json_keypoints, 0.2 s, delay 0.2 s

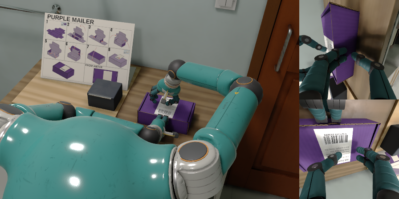R 602 -45 96, 30 26 -92, -5 96 26, 35, tips 0 -27 145, 12 26 147, -12 25 146. L 515 -71 41, 84 -4 -55, -54 3 -84, 10, tips 0 14 145, 12 -13 147, -12 -13 147. Base. Camera -446 -235 995, 75 17 -64, 26 -97 4
{"right": {"points": [566.0, -76.4, 205.9, 603.4, -71.4, 88.8, 600.8, -18.4, 103.1], "thumb": [0.0, -26.5, 145.1], "index": [11.5, 25.5, 146.9], "middle": [-11.5, 25.4, 146.4]}, "left": {"points": [414.7, -66.9, 106.4, 507.1, -70.8, 28.4, 523.3, -71.8, 53.4], "thumb": [0.0, 13.8, 145.4], "index": [11.5, -13.5, 146.6], "middle": [-11.5, -12.6, 146.6]}, "base": [0.0, 0.0, 0.000]}

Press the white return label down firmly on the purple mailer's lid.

{"right": {"points": [565.9, -76.9, 192.1, 603.4, -71.9, 74.9, 600.8, -18.6, 89.4], "thumb": [0.0, -27.0, 145.2], "index": [11.5, 25.7, 147.5], "middle": [-11.5, 25.8, 146.5]}, "left": {"points": [414.7, -67.1, 106.4, 507.0, -71.1, 28.4, 523.3, -72.1, 53.6], "thumb": [0.0, 13.9, 145.4], "index": [11.5, -13.0, 146.7], "middle": [-11.5, -12.5, 146.5]}, "base": [-0.2, 0.1, 0.000]}
